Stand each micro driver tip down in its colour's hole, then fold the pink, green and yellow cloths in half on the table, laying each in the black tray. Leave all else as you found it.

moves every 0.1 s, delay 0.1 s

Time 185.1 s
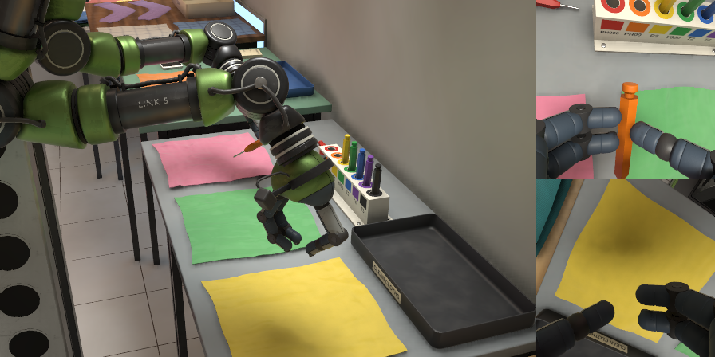C527 R513625429500600500421500561017t500482629i512517631m488517631e413570430 L502634550551585486512477403007t500512629i512488631m488488630e403576525

hold
hold
hold
hold
hold
L502498504500499497500
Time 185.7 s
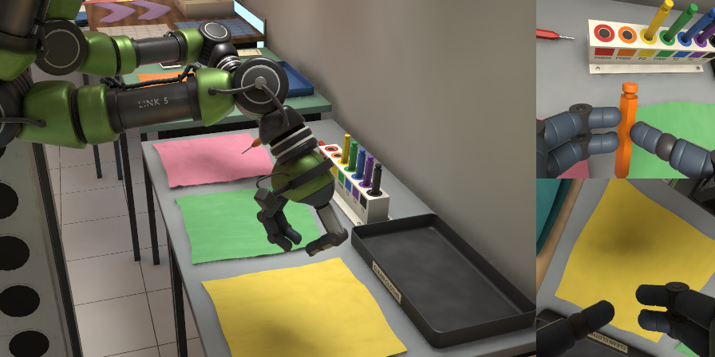C527 R513625429500600500421500561017t500482629i512517631m488517631e413570430 L504631550558581487509477403007t500512629i512488631m488488630e402576524

L505495508501499494500
L510492512502499490500
L514490513503499486500
L517488512503500483500
L519487511504500480500
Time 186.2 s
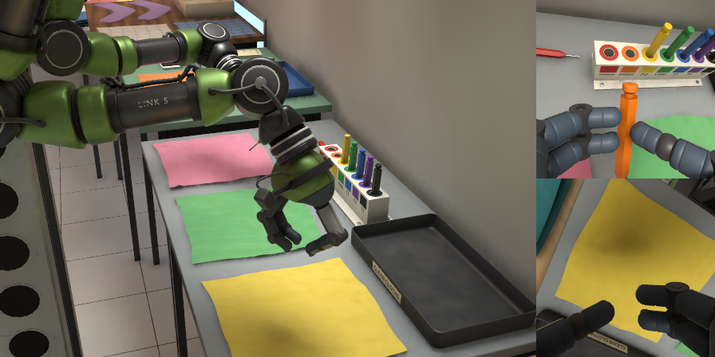C527 R513625429500600500421500561017t500482629i512517631m488517631e413570430 L508628554568572489507479403007t500512629i512488631m488488630e404576523

L520486509504501479500
L520487507505501478500
L520488505505502478500
L520488503505502478500
L521489501505503478500
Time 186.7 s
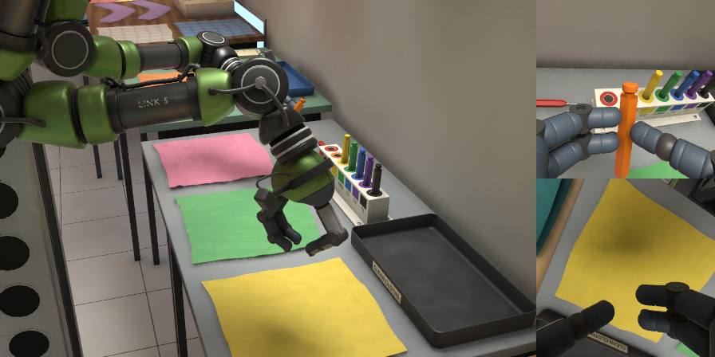C527 R513625429500600500421500561017t500482629i512517631m488517631e413570430 L517622557586550491499484401007t500512629i512488631m488488630e406577524

L522490499505503478500
L523491498505503478500
L524492497505503479500
L525494495505503479500
L527496493505503479500
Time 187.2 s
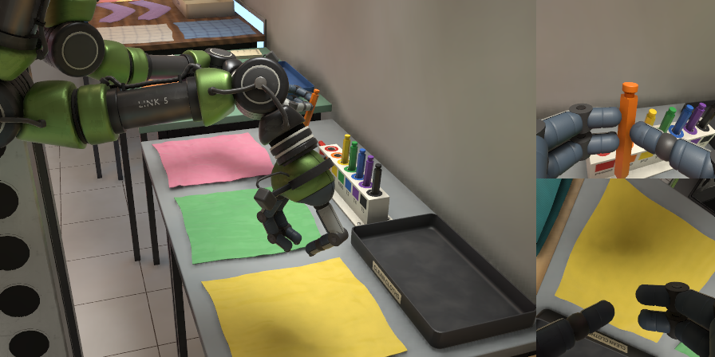C527 R513625429500600500421500561017t500482629i512517631m488517631e413570430 L527618556597523490491492401007t500512629i512488631m488488630e410578529

L529500490505503480500
L530503489504502482500
L527507489503502487500
L522509490502502492500
L514507493
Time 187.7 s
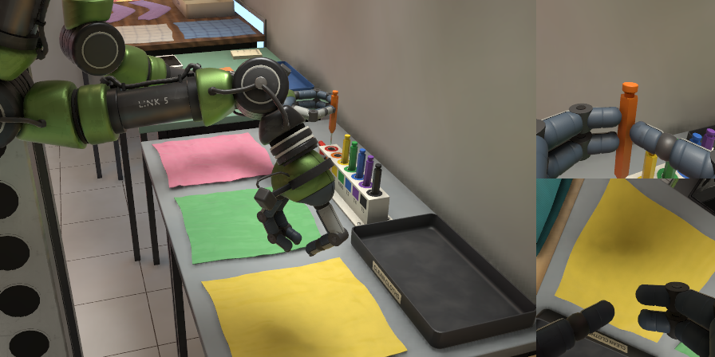C527 R513625429500600500421500561017t500482629i512517631m488517631e413570430 L538619552599501487487500401007t500512629i512488631m488488630e419580537

hold
hold
hold
hold
hold
L499500500
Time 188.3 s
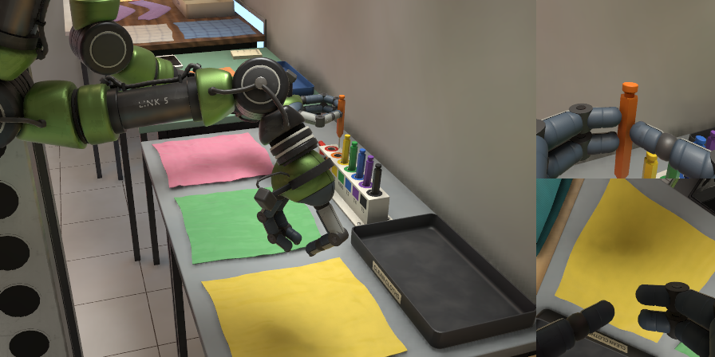C527 R513625429500600500421500561017t500482629i512517631m488517631e413570430 L540620551599500487487500401007t500512629i512488631m488488630e421580538

L499501500
L499503500499500500500
L499505500
L498506500
L499507500
L499507500
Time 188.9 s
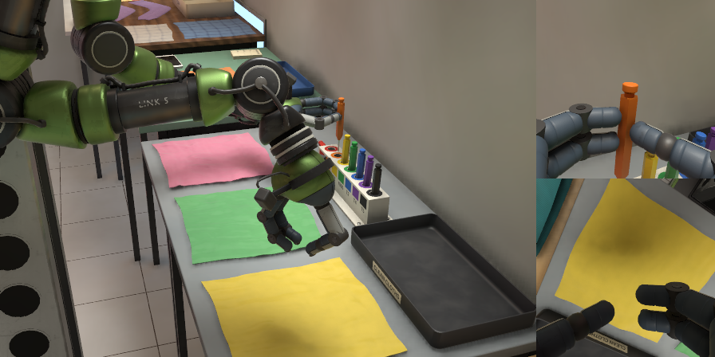C527 R513625429500600500421500561017t500482629i512517631m488517631e413570430 L540622551599500487487499401007t500512629i512488631m488488630e422580539

L500507500
L499507500
L499507500
L499507500
L500507500
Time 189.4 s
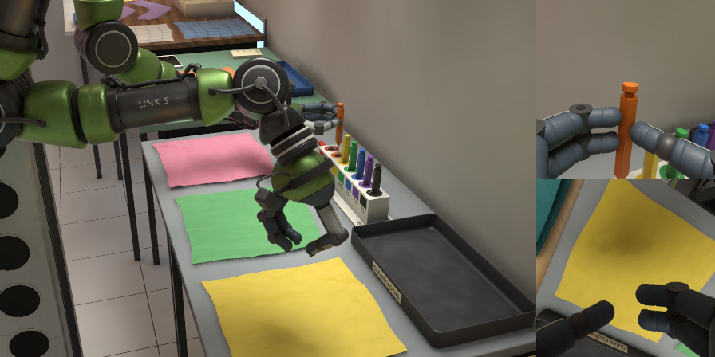C527 R513625429500600500421500561017t500482629i512517631m488517631e413570430 L540625551599500487487499401007t500512629i512488631m488488630e423580540

L500507500
L499507500
L499507500
L499507500
L500507500
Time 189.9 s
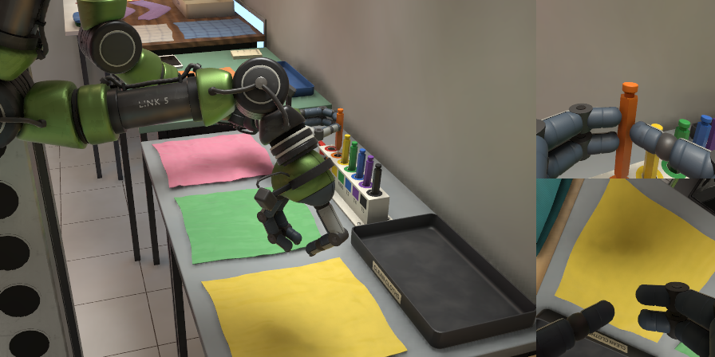C527 R513625429500600500421500561017t500482629i512517631m488517631e413570430 L540628551599500487487499401007t500512629i512488631m488488630e425580541

L500507500
L499507499
L499507499
L499507499
L499507500
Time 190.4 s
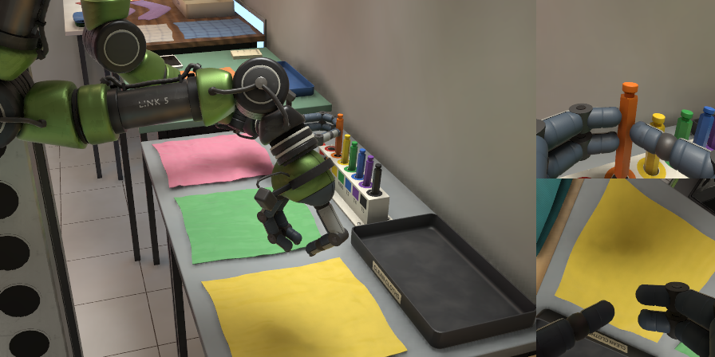C527 R513625429500600500421500561017t500482629i512517631m488517631e413570430 L540631551599500487487499401007t500512629i512488631m488488630e427580542

L499507500
L500507500
L500507500
L499507500
L499507500
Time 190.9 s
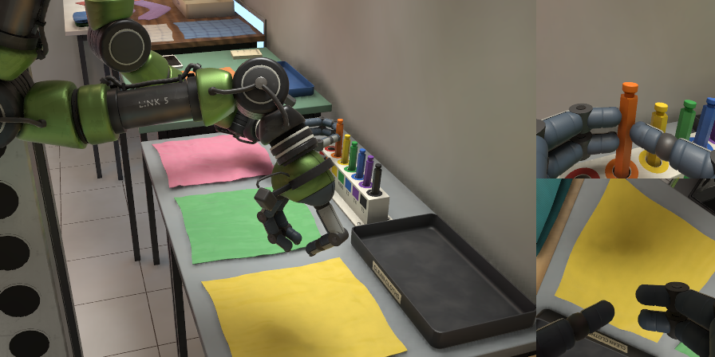C527 R513625429500600500421500561017t500482629i512517631m488517631e413570430 L540634551599500487487499401007t500512629i512488631m488488630e429580543

L499507500
L500507499
L500507499
L500506499
L499505500
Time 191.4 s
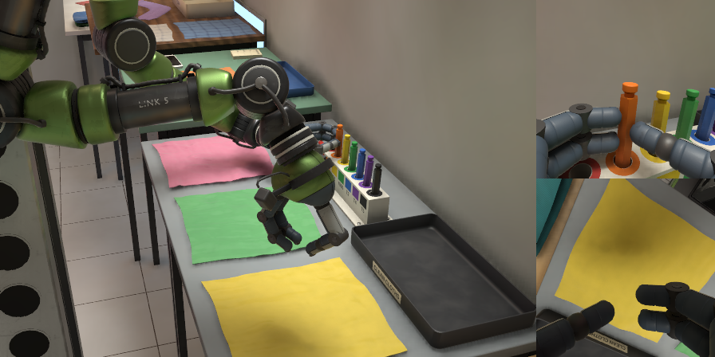C527 R513625429500600500421500561017t500482629i512517631m488517631e413570430 L540637551599500487487499401007t500512629i512488631m488488630e431580544

L499504500
hold
hold
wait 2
Lt500498499i500501499m500501499
Lt500499500i500501500m500501500
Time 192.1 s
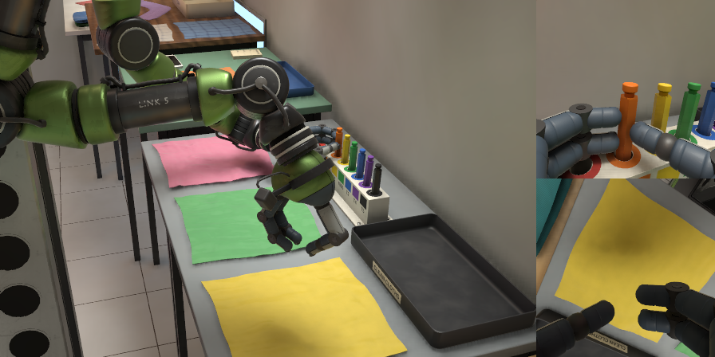C527 R513625429500600500421500561017t500482629i512517631m488517631e413570430 L540639551599500487487499401007t500512629i512488631m488488630e432580545

Lt500502500i500498500m500498500
Lt500503500i500497500m500497500
Lt500504500i500496500m500496500
hold
Lt500502500
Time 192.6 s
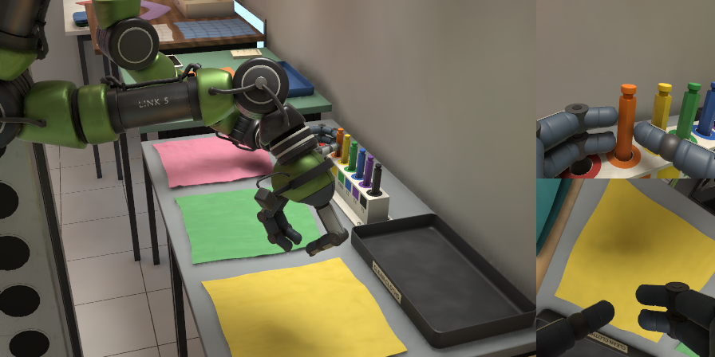C527 R513625429500600500421500561017t500482629i512517631m488517631e413570430 L540639551599500487487499401015t500516629i512484631m488484631e432580545

hold
Lt500501500
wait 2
L492499501
L484498503
L474495507500499501500
L469494511500498504500
